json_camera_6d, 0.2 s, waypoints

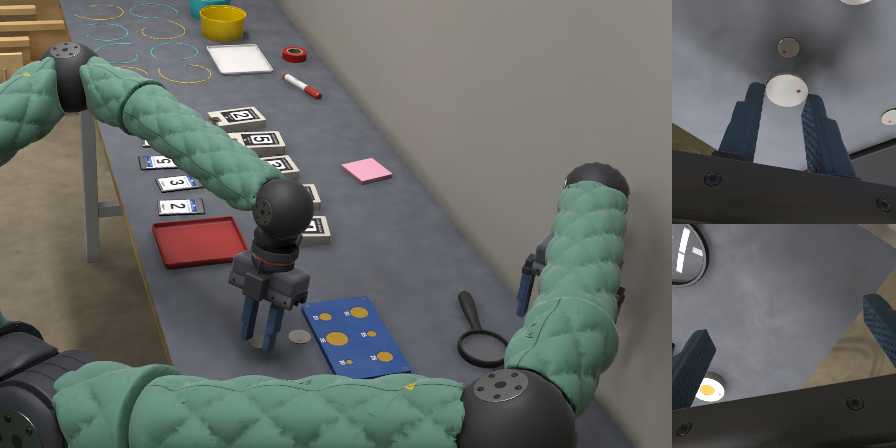R 322 140 1445, -9 85 52, 85 33 -40, 110. L -117 169 1532, -20 92 34, 84 34 -42, 29. Camera 984, 9 -85 -52
{"right": {"position": [0.322, 0.140, 1.445], "rotation": [0.514, -0.404, 0.757, 0.853, 0.333, -0.402], "gripper": 0.110}, "left": {"position": [-0.117, 0.169, 1.532], "rotation": [0.507, -0.205, 0.837, 0.839, 0.340, -0.425], "gripper": 0.029}}

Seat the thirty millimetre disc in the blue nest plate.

{"right": {"position": [0.322, 0.140, 1.445], "rotation": [0.514, -0.404, 0.756, 0.853, 0.333, -0.402], "gripper": 0.110}, "left": {"position": [-0.072, 0.149, 1.559], "rotation": [0.540, -0.250, 0.803, 0.825, 0.345, -0.447], "gripper": 0.026}}
